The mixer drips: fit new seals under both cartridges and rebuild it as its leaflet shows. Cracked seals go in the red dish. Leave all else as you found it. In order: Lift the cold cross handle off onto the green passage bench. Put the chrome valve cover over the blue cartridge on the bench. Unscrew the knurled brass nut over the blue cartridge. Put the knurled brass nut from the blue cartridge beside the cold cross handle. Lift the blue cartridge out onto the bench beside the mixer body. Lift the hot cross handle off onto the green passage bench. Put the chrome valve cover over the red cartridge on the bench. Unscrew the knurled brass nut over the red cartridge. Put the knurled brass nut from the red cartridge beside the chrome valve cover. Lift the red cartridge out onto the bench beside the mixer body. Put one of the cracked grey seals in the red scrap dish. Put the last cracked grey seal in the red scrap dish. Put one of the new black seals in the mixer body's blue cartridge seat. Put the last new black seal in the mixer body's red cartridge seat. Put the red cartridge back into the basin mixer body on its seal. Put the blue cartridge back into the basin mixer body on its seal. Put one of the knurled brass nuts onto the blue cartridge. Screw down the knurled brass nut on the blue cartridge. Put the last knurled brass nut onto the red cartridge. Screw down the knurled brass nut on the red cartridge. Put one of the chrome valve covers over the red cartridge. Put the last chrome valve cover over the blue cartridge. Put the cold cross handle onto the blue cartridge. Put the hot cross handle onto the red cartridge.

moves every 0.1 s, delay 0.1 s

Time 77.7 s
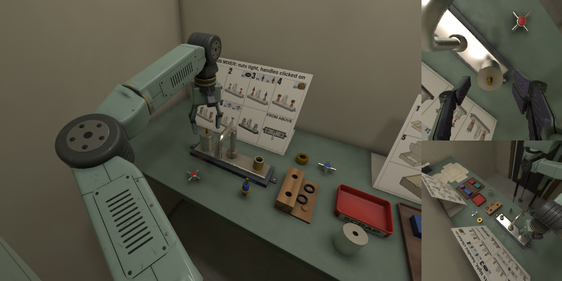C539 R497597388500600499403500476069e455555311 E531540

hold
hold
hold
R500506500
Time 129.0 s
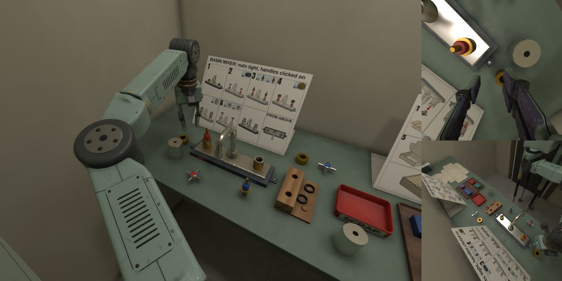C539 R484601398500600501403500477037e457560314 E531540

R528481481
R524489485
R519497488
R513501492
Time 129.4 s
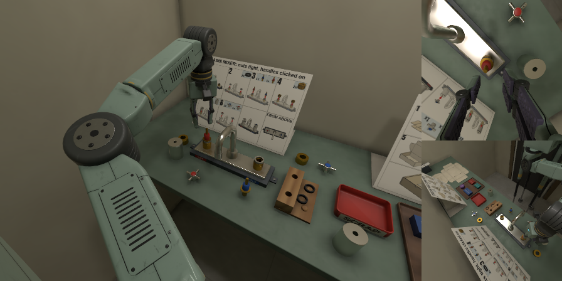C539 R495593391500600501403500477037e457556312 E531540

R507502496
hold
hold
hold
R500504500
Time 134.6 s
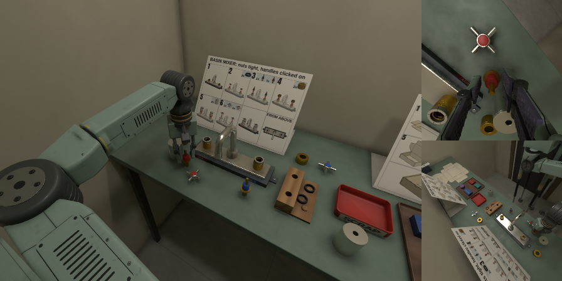C539 R480616372500600500403500477034e436564293 E531540

R500481500
R500476500500500500509
R501471501
R504472503
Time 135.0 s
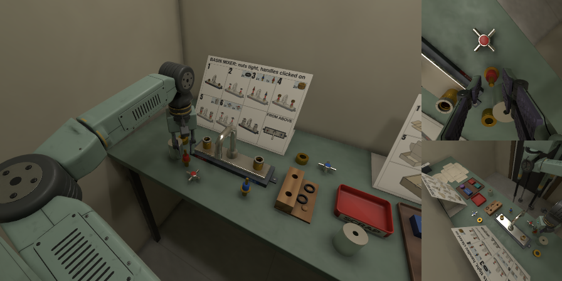C539 R480609372500600500403500477035e437561293 E531540

R512480511
R520489519
R526498526
R529502529
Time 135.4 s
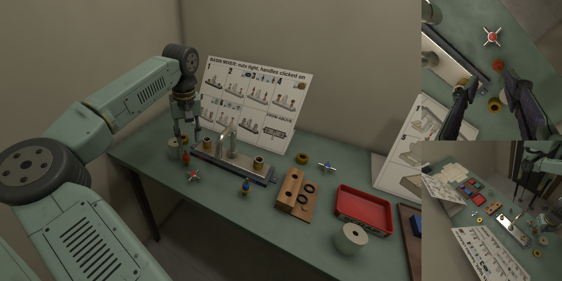C539 R484600376500600500403500477043e442557298 E531540

R527503526
R522502521
R515502515
R510501510
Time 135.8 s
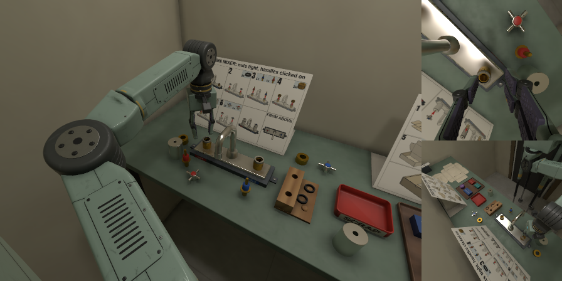C539 R495601387500600499403500477043e453557309 E531540

R505501505
hold
hold
hold
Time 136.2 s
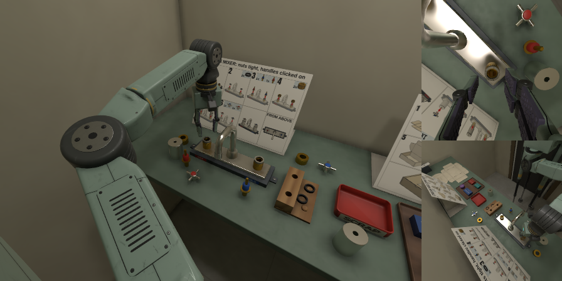C539 R498601389500600500403500477043e455557312 E531540

R500505500
R500510500
R499516500500499500500
R499519500
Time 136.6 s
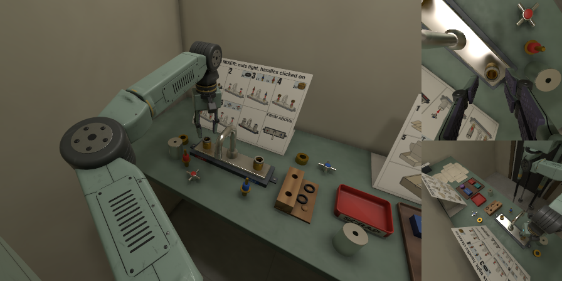C539 R498603389500600500403500477043e455558311 E531540

R500516500
R501511500
R500505500
hold
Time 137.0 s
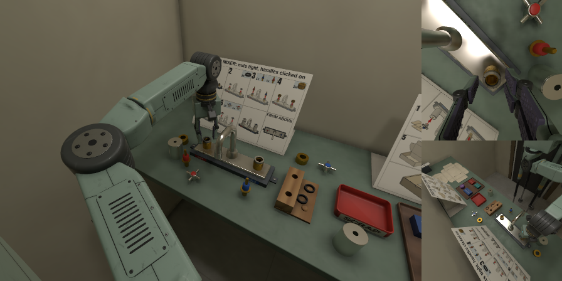C539 R498610389500600500403500476043e454561311 E531540

hold
R500500500500500500477
hold
hold
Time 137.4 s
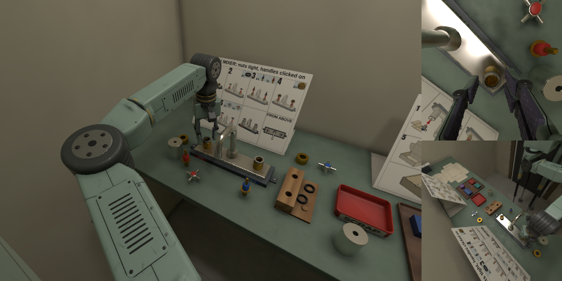C539 R498610389500600500403500476041e454561311 E531540

hold
hold
hold
hold
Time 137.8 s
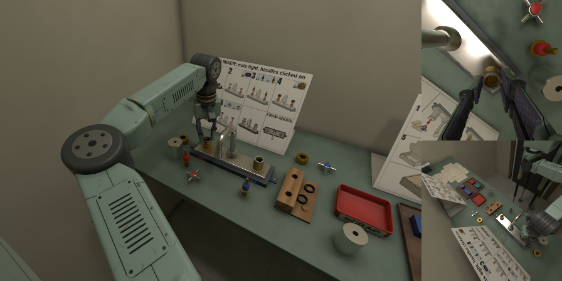C539 R498610389500600500403500476030e454561311 E531540

hold
R500494500
R501487500
R503477499
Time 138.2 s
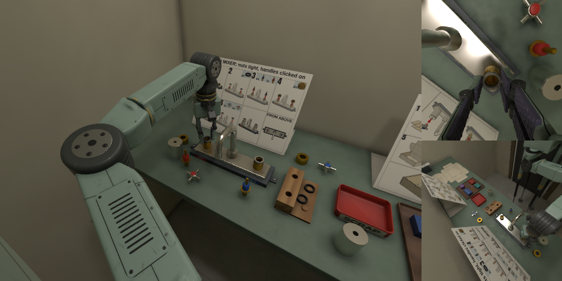C539 R498609389500600500403500476030e454561311 E531540

R506469497
R511459493
R517453490
R522449488
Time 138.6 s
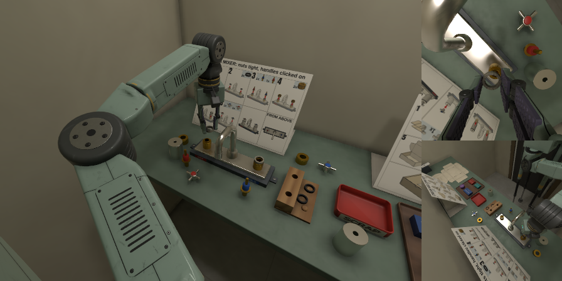C539 R501594387500600500403500476030e456555311 E531540

R524451486
R532463482
R541476477
R545492474
